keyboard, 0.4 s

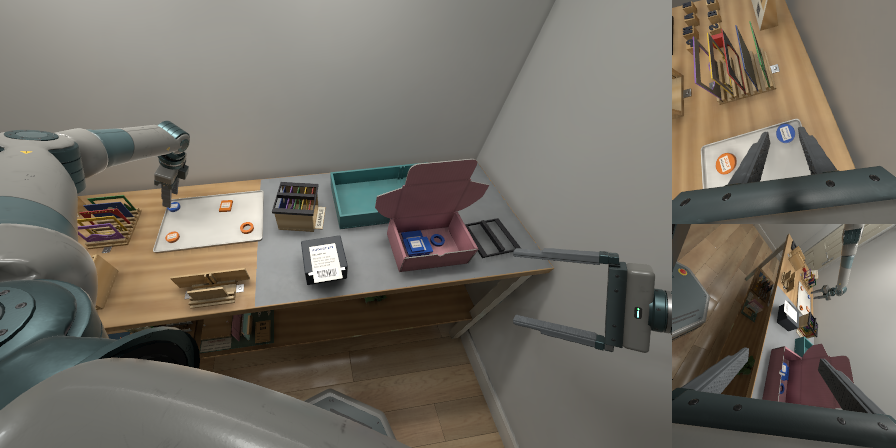R 362 495 235, -72 52 46, -10 -73 68, 128. L -566 673 653, -44 90 -1, 0 0 100, 53. Base. Head 21 51. Camera 735, 0 78 62, 100 0 0

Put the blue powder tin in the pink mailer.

L> a5 f25
